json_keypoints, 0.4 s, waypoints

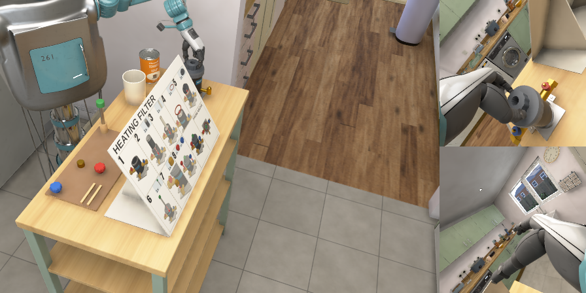R 415 -378 526, 66 75 -6, 75 -65 14, 96, tips 15 -12 123, 21 106 124, 4 106 125. L 382 430 159, -1 0 -100, -94 -33 1, 27, tips 15 -16 124, 14 -72 125, 7 -44 69. Base. Camera 1568 -367 1126, -55 45 -70, 57 82 8
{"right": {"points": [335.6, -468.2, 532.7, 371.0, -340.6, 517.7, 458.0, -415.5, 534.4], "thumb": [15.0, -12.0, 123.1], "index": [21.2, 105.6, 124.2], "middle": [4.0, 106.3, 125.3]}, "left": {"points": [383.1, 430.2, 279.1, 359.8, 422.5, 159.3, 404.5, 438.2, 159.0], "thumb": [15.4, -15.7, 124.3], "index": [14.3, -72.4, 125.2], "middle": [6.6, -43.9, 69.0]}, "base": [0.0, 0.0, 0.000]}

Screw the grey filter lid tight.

{"right": {"points": [335.9, -468.5, 532.5, 371.4, -340.8, 517.4, 458.4, -415.8, 534.1]}, "left": {"points": [382.3, 428.2, 279.0, 367.4, 436.2, 159.1, 396.3, 421.4, 158.9], "thumb": [19.5, -57.9, 110.3], "index": [21.8, -32.3, 107.4], "middle": [6.6, -43.9, 64.3]}}
